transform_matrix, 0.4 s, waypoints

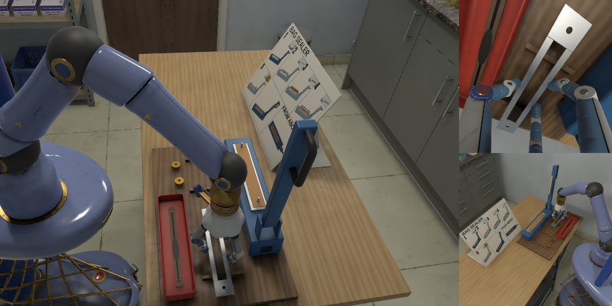R 540 -12 43, 0 1 -100, 92 38 0, 49, tips 0 -36 147, 26 16 146, -26 16 146. Base. Camera 619 -518 818, -11 72 -68, 97 21 7
matrix: -0.382 0.924 -0.002 0.540 0.924 0.382 0.005 -0.012 0.006 0.000 -1.000 0.043; gripper: 0.049; thumb: 0.000 -0.036 0.147; index: 0.026 0.016 0.146; middle: -0.026 0.016 0.146
base: 0.000 0.000 0.000

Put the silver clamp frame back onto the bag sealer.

matrix: -0.382 0.924 -0.003 0.540 0.924 0.382 0.005 -0.012 0.006 -0.001 -1.000 0.054; gripper: 0.034; thumb: 0.000 -0.025 0.144; index: 0.022 0.011 0.144; middle: -0.022 0.010 0.144
